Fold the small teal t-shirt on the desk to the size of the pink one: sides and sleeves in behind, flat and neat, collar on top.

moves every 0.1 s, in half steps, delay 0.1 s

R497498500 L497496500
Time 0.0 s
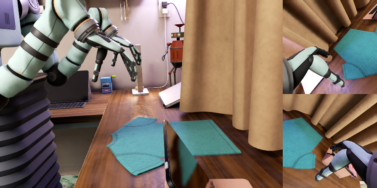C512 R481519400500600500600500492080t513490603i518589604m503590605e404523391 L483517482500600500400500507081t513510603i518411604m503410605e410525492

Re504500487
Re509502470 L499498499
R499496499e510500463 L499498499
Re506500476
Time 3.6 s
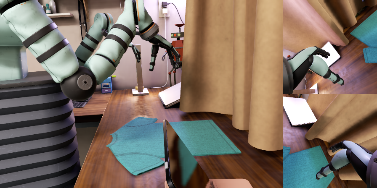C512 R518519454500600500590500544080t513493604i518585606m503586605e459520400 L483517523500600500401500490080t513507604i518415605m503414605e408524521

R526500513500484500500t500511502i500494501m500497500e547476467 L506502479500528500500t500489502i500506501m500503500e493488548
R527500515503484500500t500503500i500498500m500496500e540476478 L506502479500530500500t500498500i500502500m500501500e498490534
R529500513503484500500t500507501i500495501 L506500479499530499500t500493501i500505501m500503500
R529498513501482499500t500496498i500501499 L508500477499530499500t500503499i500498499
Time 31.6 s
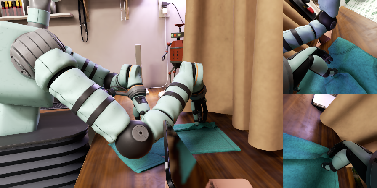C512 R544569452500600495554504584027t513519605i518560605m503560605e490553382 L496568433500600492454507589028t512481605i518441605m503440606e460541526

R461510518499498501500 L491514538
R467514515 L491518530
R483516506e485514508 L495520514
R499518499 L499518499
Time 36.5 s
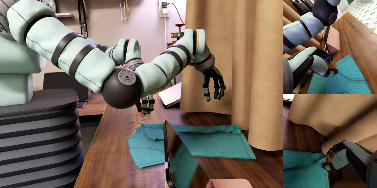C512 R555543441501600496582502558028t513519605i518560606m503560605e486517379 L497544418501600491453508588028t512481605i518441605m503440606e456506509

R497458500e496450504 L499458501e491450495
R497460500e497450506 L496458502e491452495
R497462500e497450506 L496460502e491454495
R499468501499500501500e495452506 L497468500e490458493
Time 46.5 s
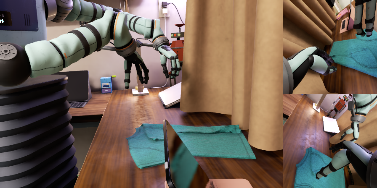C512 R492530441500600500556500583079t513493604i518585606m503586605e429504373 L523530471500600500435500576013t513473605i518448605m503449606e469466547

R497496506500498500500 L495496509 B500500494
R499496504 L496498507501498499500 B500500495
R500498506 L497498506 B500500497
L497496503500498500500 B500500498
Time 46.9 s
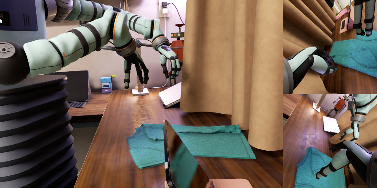C512 R493530441500600500556500583079t513493604i518585606m503586605e429504373 L523530470501600500435500576013t513473605i518448605m503449606e470465547

hold
hold
hold
R497502500 L499502499
R497512500e507508493 L497512500e503516500
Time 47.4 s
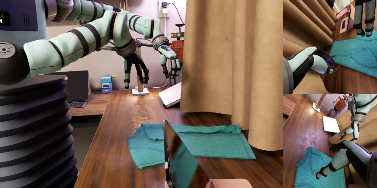C512 R493530441500600500556500583079t513493604i518585606m503586605e429504373 L523530470500600500435500576013t513473605i518448605m503449606e470465547

R499526499e514520485 L497526500e503528500
R499538499e517532485 L499538499e506538500
R499544499501500501500e514538485 L499544499e506544500
R497550497e511542488 L497550497501500501500e507546498
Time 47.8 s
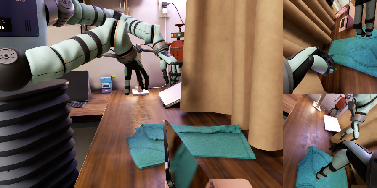C512 R493538441499600500556500583079t513493604i518585606m503586605e431511370 L523538470500600500435500576013t513473605i518448605m503449606e471473547

R497544497e511540491 L496544499e507542498
R497534500e514538491 L497532500e506534500
R497532500e515538492 L497532500e507532501
R497536497e514540491 L497536497e506536500
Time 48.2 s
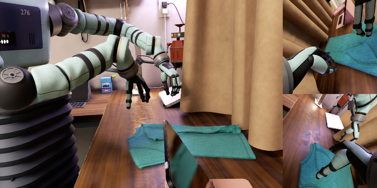C512 R493548441499600501556500583079t513493604i518585606m503586605e434520367 L523548470499600501435499576013t513473605i518448605m503449606e472481547

R499536499e514540491 L499536499e506536500
R497538500e517540491 L497536500e507534501
R496536499e517542491 L497536500e508534500
R499532499e517542491 L499534499e508532500
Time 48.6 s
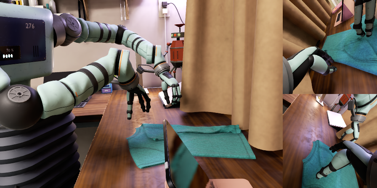C512 R492557441499600500556500583079t513493604i518585606m503586605e436529365 L523557470499600501435499576013t513473605i518448605m503449606e473489547

R499534499e518540490 L496534499e508530500
R497536500e519540488 L496536499e508530500
R497536500e521538487 L499534499e508532500
R496530499e524536487 L499530499e507526498
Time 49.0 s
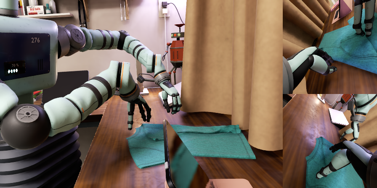C512 R493566441499600500556500583079t513493604i518585606m503586605e441538362 L523566470500600501435499576013t513473605i518448605m503449606e475495547

R496520499e528530485 L496520499499500499500e507514498
R499508499499500499500e522512488
R497496500e511496494 L497496500
hold
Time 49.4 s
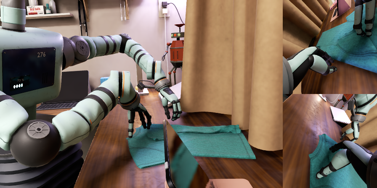C512 R493570441500600500556500583079t513493604i518585606m503586605e445542359 L524570470500600500435500576013t513473605i518448605m503449606e475495547

hold
hold
hold
R499506499500494500500
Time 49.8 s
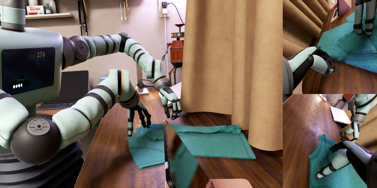C512 R492569441500600500556500583079t513493604i518585606m503586605e445541359 L523569470500600500435500576013t513473605i518448605m503449606e475496547

R496512499501486499500
R496514499501484499500
R496514499500484500500
R496514499500484500500
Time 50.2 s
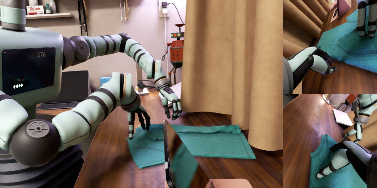C512 R492572441500600500548500588079t513493604i518585606m503586605e444542359 L523569470500600500435500576013t513473605i518448605m503449606e475496547

R497512500500486500500
R497508500
R496506499500498500500
R496504499
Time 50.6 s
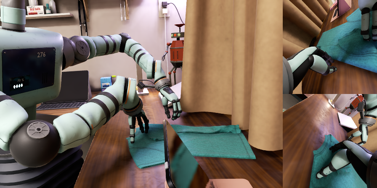C512 R492575441500600500541500591079t513493604i518585606m503586605e444543359 L523570470500600500435500576013t513473605i518448605m503449606e475496547

R497504500
R497504500
R496504499
R493504496
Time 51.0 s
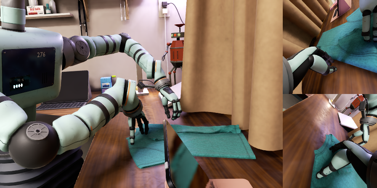C512 R492576441500600501541499591079t513493604i518585606m503586605e443544359 L523569470500600500435500576013t513473605i518448605m503449606e475496547

R489502495499498501500
R486502495
R483502492t500499500m501497501
R478502491499498501500
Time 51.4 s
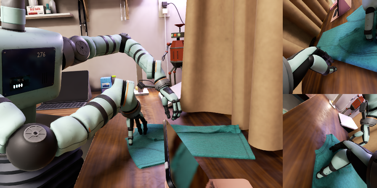C512 R490576440500600501540499592080t513493604i518585606m503588605e442544357 L523570470500600500435500576013t513473605i518448605m503449606e475496547

R478502491
R477502489499498501500t500501500i500501499m501497501
R477502489t500506502i500498501m501496501
R476502491499498501500t500511502i500495501m501495501
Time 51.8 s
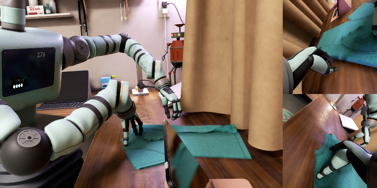C512 R485576438500600501539499592080t513493604i518585606m503589605e440545354 L523570470500600500435500576013t513473605i518448605m503449606e475496547

R474502489t500515503i500493502m501493501
R474502489497496500500t500510502i500495501
R474502489t501504501i500498501
R474504489499498501500t502498500i500502500m500498501
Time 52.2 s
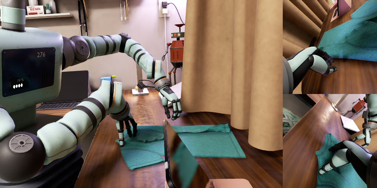C512 R481576437501600501537499593063t511505607i517579607m503584605e438546351 L523570470500600500435500576013t513473605i518448605m503449606e475496547

R476504491t502494499i500503499m500499500
R477504489499498501500t502493499i500504499m501500500
R477504489m501499500
R478504491499498501500t501496499
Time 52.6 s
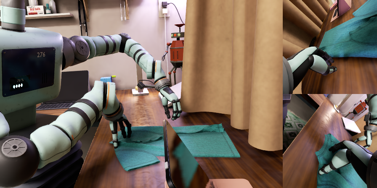C512 R476576435501600501536499593071t511501606i517583606m503586605e436547348 L523570470500600500435500576013t513473605i518448605m503449606e475496547

R480502492t501497499
R483502492t501499500
R486502495499498501500t501499500
R490502496t501499500i500501500m501498501
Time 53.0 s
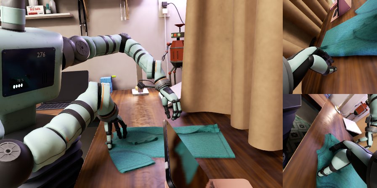C512 R473576434501600501535499594075t512498605i517584606m503587605e435547347 L523570470500600500435500576013t513473605i518448605m503449606e475496547

Rt501499500
Rt501500500m501497501
Rt501501500i500499500
Rt501504501i500498501m501496501 L499496499t500499500i500501500
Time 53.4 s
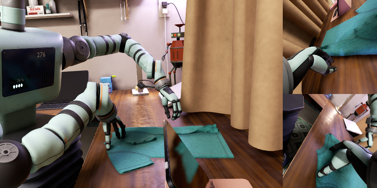C512 R472576433500600501535499594075t512497605i517583606m503588605e435547346 L523570470500600500435500576013t513473605i518448605m503449606e475496547

L508492494
Rt500502501i500501500 L520490491t500498500m500501500
L525488488500502500500i500501500
L526486486
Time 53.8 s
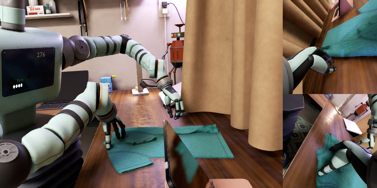C512 R472576433500600501535499594073t512499606i517583606m503587605e435547346 L527568469500600500435500576011t513472605i517449605m503449606e477498546

Ri500499500 L531486485i500501500m500501500
Rt500502500 L532488483t500499500
L533490482i500502500m500502500
L535492481500502500500t500499500i500501500m500501500
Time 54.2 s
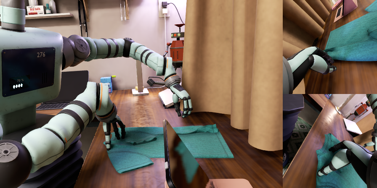C512 R472576433500600501535499594071t512500606i517580607m503587605e435547346 L535566465500600500436500577008t513471605i517450605m503450606e481503543

Rt501500500i500503499 L535496481t500499500i500502500m500501500
Rt501498500i500504499 L533500479t500498500
Rt501497500m500498501 L532502478500502497500m500501500
Ri500504499 L530502476i500501500
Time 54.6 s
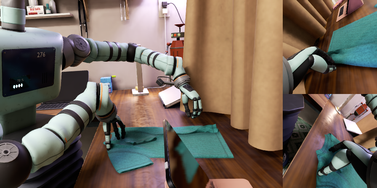C512 R472576433500600501535499594073t513498606i517581607m503587605e435547346 L543567460500600500437500578006t513469605i517452605m503451606e486509537

L529504478m500501500
Rt500503501i500501500m501496501 L526506478m500501500
Rt500504500i500498500 L522506482
R496504499499500501500t500505500 L519504485
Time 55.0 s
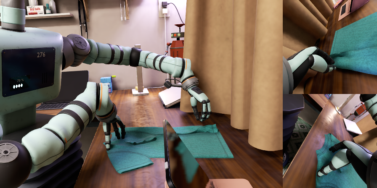C512 R472576433500600501535499594073t513499606i517582606m503587605e435547346 L549569456500600500437500578004t513469605i517452605m504452606e490514532

L510500490
Rt500501500i500501500 L501498496
Rt500499500
Rt500497500i500502500
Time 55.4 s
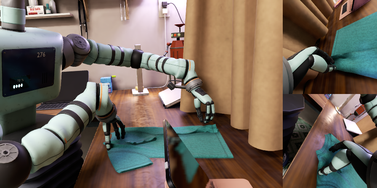C512 R472576433500600501535499594071t512501606i517582606m503587605e435547346 L551569454500600500437500578004t513469605i517452605m504453606e491515530

R499502499m501497500
Rt501497499
Rt501501500i500499500m500496500 L497496497
L496496496
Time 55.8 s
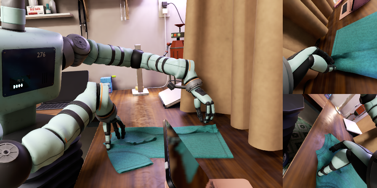C512 R472576433500600501535499594073t512498606i517583606m503587605e435547346 L551569454500600500437500578004t513469605i517452605m504453606e491515530

Rt500501500m500497501 L496496496500502500500
Rt500499500i500501500
hold
Rt500498500i500501500
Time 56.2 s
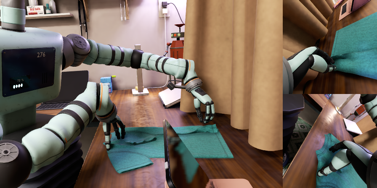C512 R472576433500600501535499594074t512498606i517583606m503586605e435547346 L551569454500600500438500578004t513469605i517452605m504453606e492515530

hold
L497500500499498499500
Rt501501500 L497506497496496496500
Rt501502500i500499500 L497510494493496493500
L496512493493496493500
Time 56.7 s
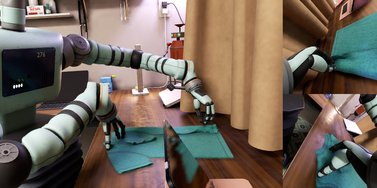C512 R472576433500600501535499594075t512497605i517584606m503586605e435547346 L551571454502600498436503577004t513469605i517452605m504453606e491517531

L496510493493494493500
Rt500499500i500501500 L494510495493494493500
L496510496493496493500
Rt500498500i500501500 L497508497
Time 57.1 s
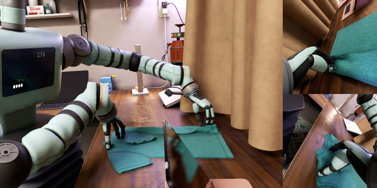C512 R472576433500600501535499594074t512498605i517584606m503586605e435547346 L550574452507599492434511574004t513469605i517453605m504453606e489520532

L499506499
Rm501498501 L499506499
L499504499t500502500i500498500m500498500
Rt500502500i500499500m500497501 L500500497
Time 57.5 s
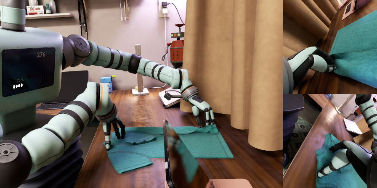C512 R472576433500600501535499594076t512497605i517584606m503586605e435547346 L550576452508599491434512574004t513469605i517453605m504453606e488521532

Rt500503500 L501498496t500504500i500495500m500496500
Ri500499500 L501498496t500504500
Rt500501500 L501496496t500506499i501494500m500496500
Rt500499500i500501500 L501496496t500506499i501494500m500497500
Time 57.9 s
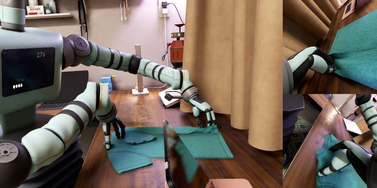C512 R472576433500600501535499594073t512499605i517583606m503586605e435547346 L551576451508599491434512574011t513472605i517449605m503449605e489522531

L501496496t500507499i501493500m500496500
Rt500498500 L501496496t500506500i500493500m500496500
L501496496501500501500t500505500i500494500m500495500
L503496494503500503500t500502501i499498500
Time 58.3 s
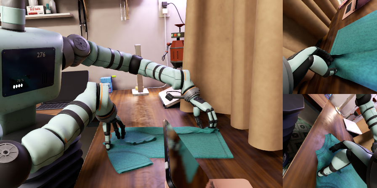C512 R472576433500600501535499594075t512497605i517584606m503586605e435547346 L552576451508599491434512574023t513479604i518442605m503445605e490522530

Rm501498500 L503496494t500503501i500498500m500495500
L500498494501500501500
Rt501501500 L500498494501500501500t500503500i500497500m500495500
Rm500497501 L501496496501500501500t500503500
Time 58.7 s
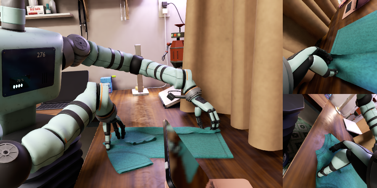C512 R472576433500600501535499594075t512497605i517584606m503586604e435547346 L552576450506600493433510574030t512482605i518439605m503440605e491522528

L501496496503500503500t500506500i500496500m500494500
Rt500499500 L501498496m500495500
Rm500498501 L503498494t500505500i500495500m500493500
L503496494m500494500
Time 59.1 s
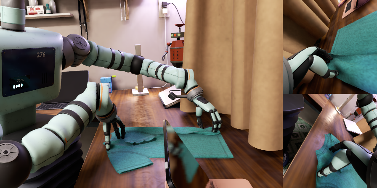C512 R472576433500600501535499594076t512497605i517584606m503587605e435547346 L553576449505600494433508574039t512486605i518436605m503435605e492522527

L501496496501500501500t501505500i500495500m500493500
Rt500502500i500499500m501497501 L501496496t501505500
Rt500503500i500498500 L501498496t500505500i500496500m500496500
L501498496503500500500t500503500m500499500
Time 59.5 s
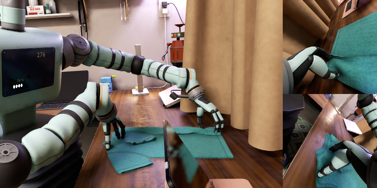C512 R472576433500600501535499594075t512497605i517583606m503587605e435547346 L554576448504600495433507574050t513491605i518431605m503428605e493522525

Rt500501500i500501500 L501496496t500504500i500496500m500498500
Rt500499500 L501496496t500504500
L501492496
L498486496i500498501
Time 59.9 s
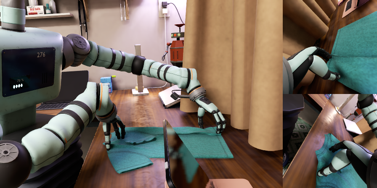C512 R472576433500600501535499594074t512498605i517584606m503587605e435547346 L555576447504600496433506574056t513495605i518427605m503426605e493522524

Rt500499500 L497482497
L497480497t500499500
L498480496t500499500
Rm500498500 L498480496
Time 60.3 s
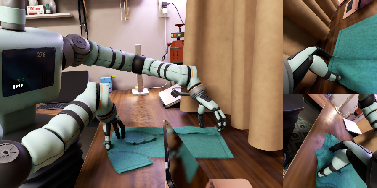C512 R472576433500600501535499594075t512497605i517584606m503586605e435547346 L555572447504600496433506574058t513496605i518425606m503426605e494521524

Rt501499499 L497484497
Li500500499
Ri500501500 L499494499
Rt500499500
